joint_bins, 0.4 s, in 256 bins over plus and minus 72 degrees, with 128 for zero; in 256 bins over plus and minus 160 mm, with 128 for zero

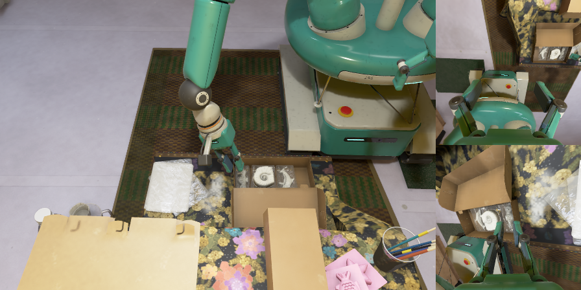R joints 42 48 87 12 40 -43, 467 -429 84, 15 38 -91, -13 -91 -40, 19. L joints -38 44 78 -16 71 45, 470 -70 363, 0 0 -100, 0 -100 0, 96. Torso joints 79. Camera 996 -440 834, -62 -3 -78, -4 100 -1

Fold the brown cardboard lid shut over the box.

140 149 90 154 159 112 0 128 128 128 128 128 128 255 128
